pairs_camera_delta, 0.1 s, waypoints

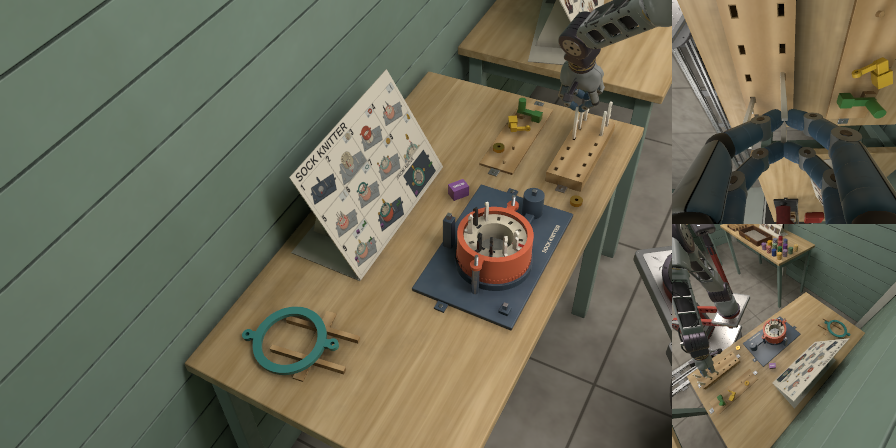R 601 -302 1848, 27 42 87, -85 -32 42, 0, tips 19 -7 146, 18 9 146, -18 4 145, -18 -6 146. Camera 1335, -10 -68 -72

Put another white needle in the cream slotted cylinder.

position x=-48 y=+40 z=-82 rotation rx=-0.1 ry=+8.0 rz=+10.3 thumb thumb_x=+0 thumb_y=+23 thumb_z=-13 index index_x=+0 index_y=-34 index_z=-23 middle middle_x=+0 middle_y=-31 middle_z=-21 ring ring_x=+0 ring_y=+31 ring_z=-21
